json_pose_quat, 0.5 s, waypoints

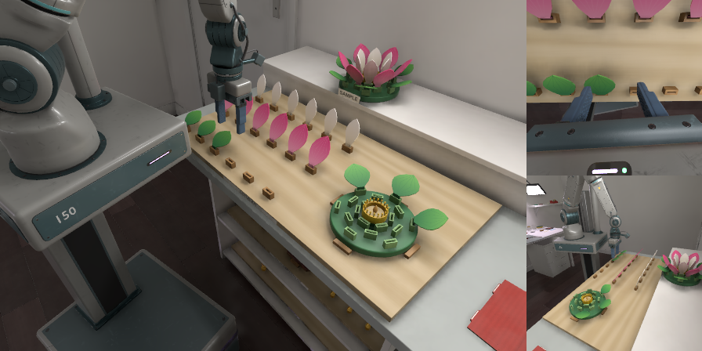R 157 362 101, 0 -5 -100, 99 -15 1, 65. Base. Camera 689 -186 549, -48 61 -63, 79 61 -2
{"arm": {"position": [0.157, 0.362, 0.101], "rotation": [0.019, 0.759, 0.651, -0.016], "gripper": 0.065}, "base": [0.000, 0.000, 0.000]}

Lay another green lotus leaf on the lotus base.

{"arm": {"position": [0.129, 0.357, 0.085], "rotation": [0.019, 0.781, 0.624, -0.020]}}
